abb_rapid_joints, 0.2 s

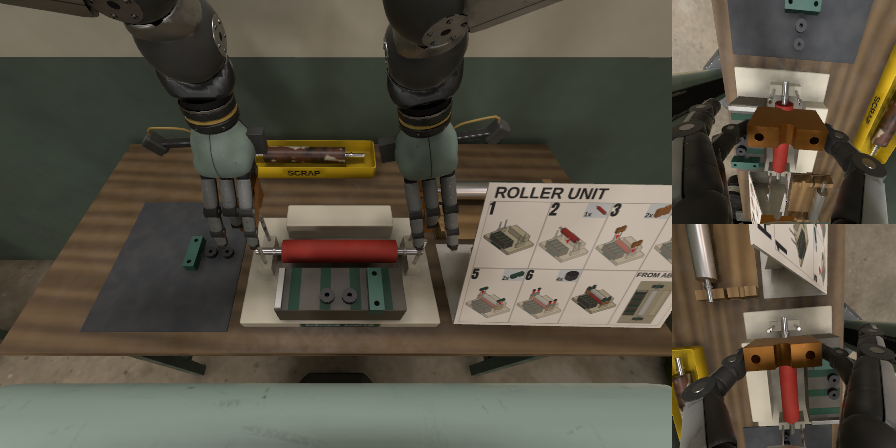R joints 143 17 -122 121 -71 38 1, 417 -144 215, 0 -26 -97, -100 0 0, 73, tips 0 -47 145, 23 87 141, 0 44 147, -23 78 145. L joints 139 33 -116 126 -69 34 -1, 414 144 216, 0 1 -100, 100 0 0, 73, tips 0 49 145, 23 -77 145, 0 -41 147, -23 -78 145. Torso joints 713. Base. Head 0 55. Camera 128 1 558, 57 0 -82, 0 -100 0
T_ROB_R: MoveAbsJ [143.4,17.0,-121.6,121.3,-70.8,38.4,1.0], vmax, fine, tool0;
T_ROB_R: g_MoveTo 73.1;
T_ROB_R: Set_thumb [0.0,-47.2,144.8];
T_ROB_R: Set_index [23.0,87.4,141.0];
T_ROB_R: Set_middle [0.0,43.6,146.5];
T_ROB_R: Set_ring [-23.0,78.1,145.0];
T_ROB_L: MoveAbsJ [139.0,33.3,-115.7,125.7,-69.4,34.3,-0.9], vmax, fine, tool0;
T_ROB_L: g_MoveTo 72.5;
T_ROB_L: Set_thumb [0.0,48.9,145.3];
T_ROB_L: Set_index [23.0,-77.4,144.8];
T_ROB_L: Set_middle [0.0,-41.3,146.6];
T_ROB_L: Set_ring [-23.0,-77.7,145.4];
Set_torso [712.6];
Set_base [0.0,0.0,0.0];
Set_head [0.0,54.9];

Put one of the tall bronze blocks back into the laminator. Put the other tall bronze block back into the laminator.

T_ROB_R: MoveAbsJ [141.2,17.5,-123.2,122.6,-70.0,35.4,1.7], vmax, fine, tool0;
T_ROB_R: g_MoveTo 57.6;
T_ROB_R: Set_thumb [0.0,-18.1,139.8];
T_ROB_R: Set_index [23.0,87.3,141.1];
T_ROB_R: Set_middle [0.0,-1.4,133.4];
T_ROB_R: Set_ring [-23.0,78.0,145.1];
T_ROB_L: MoveAbsJ [136.4,33.3,-116.5,127.0,-68.4,30.8,0.4], vmax, fine, tool0;
T_ROB_L: g_MoveTo 57.6;
T_ROB_L: Set_thumb [0.0,3.9,133.2];
T_ROB_L: Set_index [23.0,-77.4,144.7];
T_ROB_L: Set_middle [0.0,19.2,117.7];
T_ROB_L: Set_ring [-23.0,-77.6,145.4];
Set_base [0.0,0.1,0.0];
